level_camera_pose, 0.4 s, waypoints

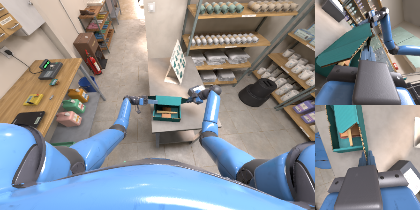R 245 698 489, -56 80 22, 8 -20 98, 6. L -10 672 460, 100 0 -8, -6 -73 -69, 2. Base. Camera 849, 0 84 54, 100 0 0
R561674372444580522508480598006 L497668365600500492494427431002 B500500500

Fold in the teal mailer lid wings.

R561674372444580522508479597000 L498672370600500491492469405000
